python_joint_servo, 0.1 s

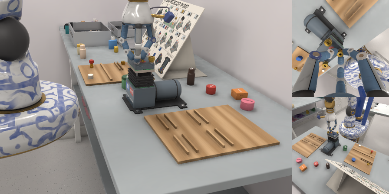R joints 39 2 37 121 -2 58 161, 397 -17 166, 0 -1 -100, -95 -30 0, 14, tips 0 -16 146, 12 8 148, -12 8 147. Torso joints 542. Base. Camera 167 -825 406, 28 87 -40, 96 -29 3
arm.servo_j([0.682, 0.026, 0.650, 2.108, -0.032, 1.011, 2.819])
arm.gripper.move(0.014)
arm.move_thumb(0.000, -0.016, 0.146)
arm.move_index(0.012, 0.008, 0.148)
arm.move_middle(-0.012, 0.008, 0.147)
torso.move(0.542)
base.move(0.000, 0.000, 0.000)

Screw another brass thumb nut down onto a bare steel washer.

arm.servo_j([0.680, 0.029, 0.649, 2.106, -0.034, 1.009, 2.624])
arm.gripper.move(0.016)
arm.move_thumb(0.000, -0.018, 0.146)
arm.move_index(0.012, 0.007, 0.147)
arm.move_middle(-0.014, 0.009, 0.146)
